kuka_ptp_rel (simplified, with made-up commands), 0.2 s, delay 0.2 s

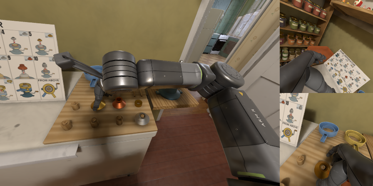R joints 121 28 -83 116 -114 83 -72, 525 14 60, 9 40 -91, 98 -18 2, 49, tips 15 3 124, 15 90 125, 6 43 74, -10 40 66, -22 39 59. L joints 68 129 30 109 114 -94 112, 258 346 423, 82 -35 -46, -40 -92 -1, 96, tips 15 12 123, 21 -106 124, 4 -106 125, -13 -107 122, -28 -104 102. Torso joints 106. Base. Head -20 24. Camera 230 -30 328, 70 -31 -64, -33 -94 10

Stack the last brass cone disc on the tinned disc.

R: PTP_REL {A1 -1.23, A2 -0.08, A3 -0.92, A4 0.62, A5 -1.77, A6 -0.50, A7 0.92}
R: GRIP(48.5)
